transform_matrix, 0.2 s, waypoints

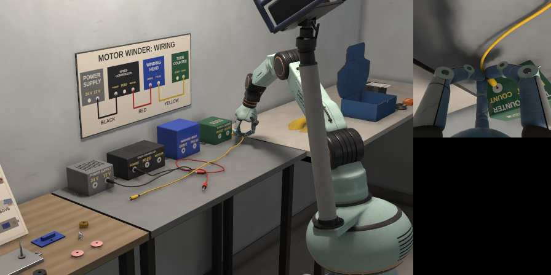R 575 -305 832, 29 2 -96, 82 51 26, 2, tips 0 -3 132, 11 7 133, -9 5 132. Base. Camera -852 1686 1616, 60 -74 -31, -78 -63 0
matrix: -0.490 0.823 0.287 0.575 0.862 0.507 0.018 -0.305 -0.131 0.256 -0.958 0.832; gripper: 0.002; thumb: 0.000 -0.003 0.132; index: 0.011 0.007 0.133; middle: -0.009 0.005 0.132
base: 0.000 0.000 0.000

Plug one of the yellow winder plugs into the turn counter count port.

matrix: -0.486 0.826 0.285 0.583 0.864 0.503 0.015 -0.306 -0.131 0.254 -0.958 0.832; gripper: 0.000; thumb: 0.000 0.003 0.127; index: 0.002 0.001 0.126; middle: 0.000 0.000 0.125
base: 0.000 0.000 -0.001
